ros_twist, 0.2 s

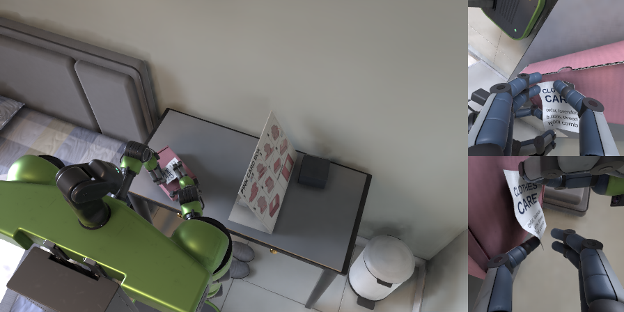R 564 142 124, 70 69 -18, -9 34 93, 17, tips 0 -18 145, 12 16 147, -12 16 146. L 499 201 95, -8 -39 -92, 79 53 -30, 18, tips 0 20 147, 12 -15 147, -12 -15 147. Base. Camera -214 -413 1633, 51 20 -84, 38 -92 1

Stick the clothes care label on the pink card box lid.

right_twist: {linear: {x: 0.036, y: -0.043, z: 0.004}, angular: {x: 0.00, y: 0.00, z: 0.00}}
right_gripper: {position: 0.019}
right_thumb: {thumb_x: 0.000, thumb_y: 0.000, thumb_z: 0.000}
right_index: {index_x: 0.000, index_y: 0.000, index_z: 0.000}
right_middle: {middle_x: 0.000, middle_y: 0.000, middle_z: 0.000}
left_twist: {linear: {x: 0.000, y: -0.004, z: 0.004}, angular: {x: 0.00, y: 0.00, z: 0.00}}
left_gripper: {position: 0.035}
left_thumb: {thumb_x: 0.000, thumb_y: 0.000, thumb_z: 0.000}
left_index: {index_x: 0.000, index_y: 0.000, index_z: 0.000}
left_middle: {middle_x: 0.000, middle_y: 0.000, middle_z: 0.000}
cmd_vel: {linear: {x: 0.000, y: 0.000}, angular: {z: 0.00}}
